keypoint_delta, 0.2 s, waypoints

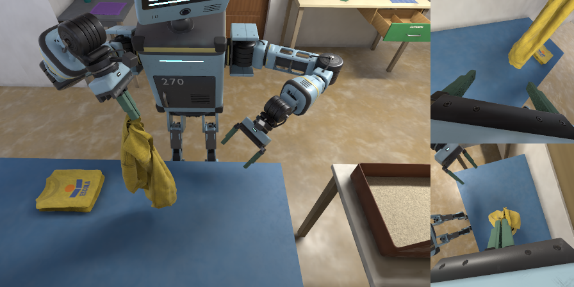R -210 448 488, 35 92 -20, -12 -17 -98, 3. L 74 698 557, -67 62 -41, -63 -17 76, 110. Base. Camera 1000, 0 76 65, 100 0 0

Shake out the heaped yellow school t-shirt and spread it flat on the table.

R501499499491502497498502506 L497523503496492498489483491
